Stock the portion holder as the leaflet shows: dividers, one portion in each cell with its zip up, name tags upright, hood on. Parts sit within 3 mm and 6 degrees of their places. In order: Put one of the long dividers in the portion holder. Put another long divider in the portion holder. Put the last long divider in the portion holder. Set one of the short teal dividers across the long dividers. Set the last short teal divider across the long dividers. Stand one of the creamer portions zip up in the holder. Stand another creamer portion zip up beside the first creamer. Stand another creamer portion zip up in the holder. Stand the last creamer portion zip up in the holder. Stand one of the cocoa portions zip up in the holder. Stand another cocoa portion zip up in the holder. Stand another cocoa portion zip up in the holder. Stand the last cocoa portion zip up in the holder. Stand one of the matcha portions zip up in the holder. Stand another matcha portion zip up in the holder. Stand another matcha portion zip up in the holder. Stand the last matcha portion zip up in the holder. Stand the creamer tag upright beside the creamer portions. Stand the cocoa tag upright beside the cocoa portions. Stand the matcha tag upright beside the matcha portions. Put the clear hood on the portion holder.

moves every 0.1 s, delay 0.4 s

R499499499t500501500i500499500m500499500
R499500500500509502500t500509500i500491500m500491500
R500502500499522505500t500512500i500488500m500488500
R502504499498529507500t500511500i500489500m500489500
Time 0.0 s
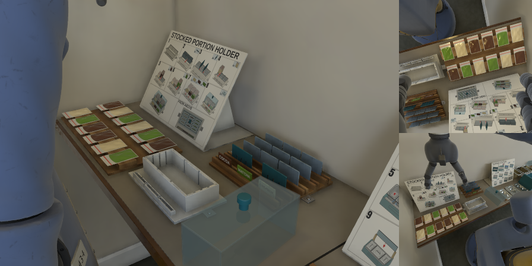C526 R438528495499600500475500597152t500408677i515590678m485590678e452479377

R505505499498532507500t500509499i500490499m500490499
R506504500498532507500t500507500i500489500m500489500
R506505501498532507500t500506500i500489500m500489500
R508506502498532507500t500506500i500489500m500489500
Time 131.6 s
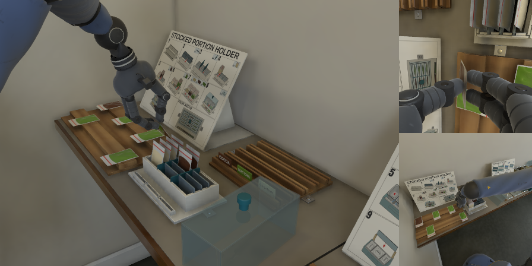C526 R468608486531593521423538449001t500487675i515510677m485510677e453502362

R506455484492500513500e489491494
R507462480492500513500e489492496
R509474471494500510500e494495487
R511486461495501507500e500498476
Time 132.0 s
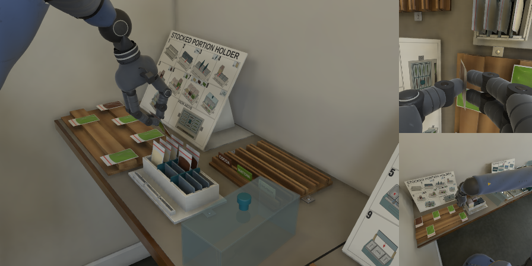C526 R470600484524596516420529448001t500487675i515510677m485510677e452501360

R513494455496501505500e503501470
R512497455497500505500e503502469
R512497455496500505500
R512495456496500504500
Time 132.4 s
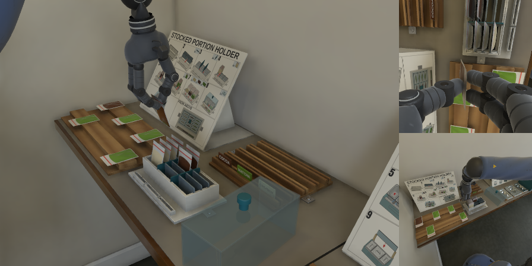C526 R474589471509599508417512446001t500487675i515510677m485510677e449498353

R512499459497500504500
R510507464497500503500
R506519479498500502500e508508488
R501526494
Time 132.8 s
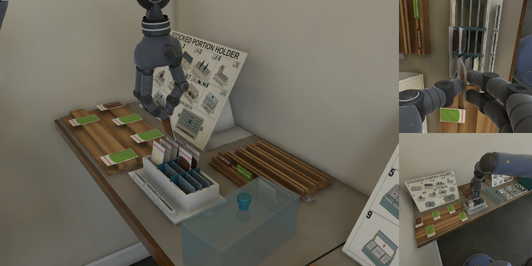C526 R480588451502600504416504446001t500487675i515510677m485510677e449499339

R498519500
R498506500499500500500
hold
hold
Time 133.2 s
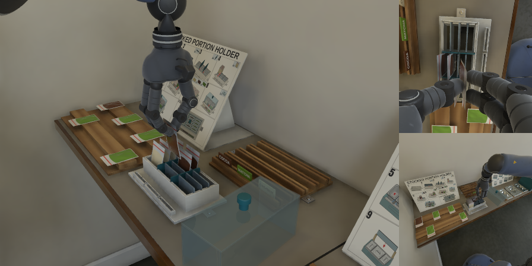C526 R483595441499600502416500446001t500487675i515510677m485510677e453502332

hold
R499499501
hold
R499498502
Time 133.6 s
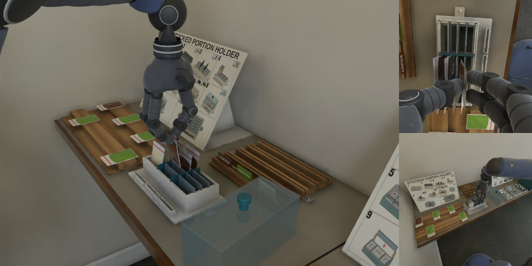C526 R483597441499600501416499446001t500487675i515510677m485510677e454503332

hold
hold
hold
R498505500500501499500
R497511500500501498500
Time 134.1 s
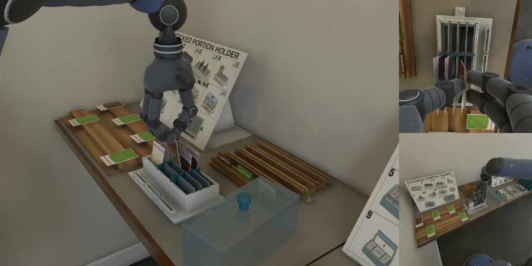C526 R483597441498600501416499446001t500487675i515510677m485510677e454503332

R498513500
R499513500
R500515501
R501518501
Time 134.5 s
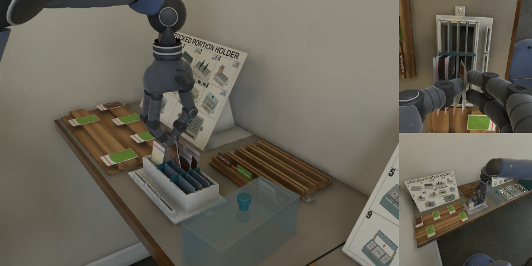C526 R483600441500600501416500446001t500487675i515510677m485510677e455504332

R500520501e510509500
R500519501e509508500
R499511501
hold
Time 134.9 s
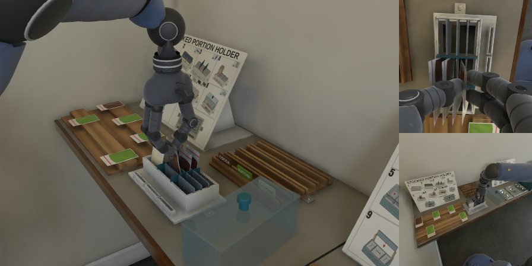C526 R483607441500600501416500447001t500487675i515510677m485510677e459507332

hold
R499498500
hold
Ri500497499
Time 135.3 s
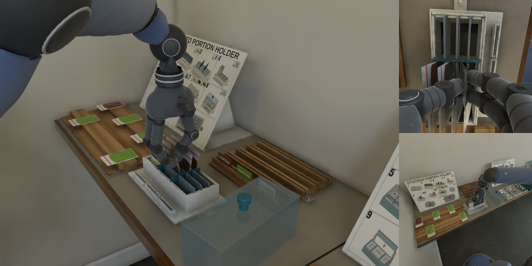C526 R483613442500600501416500446001t500487675i515510677m485510677e461509332

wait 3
R498499499t500502500i500499500m500499500
R498497499501500498500t500501500i500500501m500499500
R498491499507500488500t500499500i500502500m500502500
R498486500513499477500t500498500m500502500
R501486502515499476500i500502499e490500463
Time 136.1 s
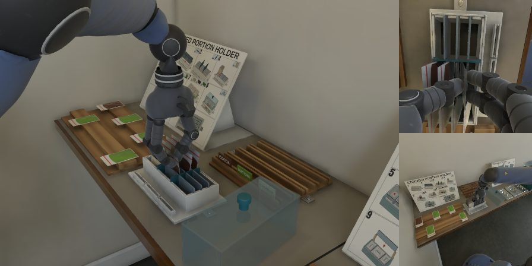C526 R483613442500600501416501446001t500487675i515509677m485510677e461509332

R506490506513500481500e494501475
R507495507507500489500i500503500m500503500e499503488
R504497505t500499501i500504501m500503501e501503496
R501497503t500498501m500504501e502502498
